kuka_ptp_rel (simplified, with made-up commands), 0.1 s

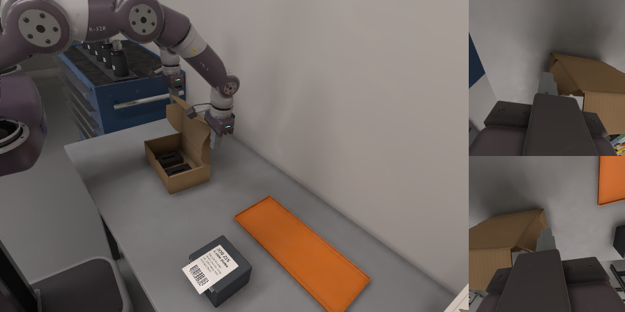R joints 0 57 17 60 10 46 -7, 577 -157 190, 0 13 -99, 0 -99 -13, 0. L joints 0 60 8 68 11 43 -7, 575 158 189, 1 -13 -99, 1 -99 13, 0. Torso joints 856. Base. Camera 190 -777 683, 49 64 -59, 83 -54 9

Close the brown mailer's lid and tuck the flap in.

R: PTP_REL {A1 -0.85, A2 0.98, A3 -0.66, A4 -1.14, A5 -0.12, A6 0.70, A7 1.04}
L: PTP_REL {A1 -0.86, A2 0.85, A3 -0.47, A4 -1.18, A5 -0.15, A6 0.69, A7 1.07}
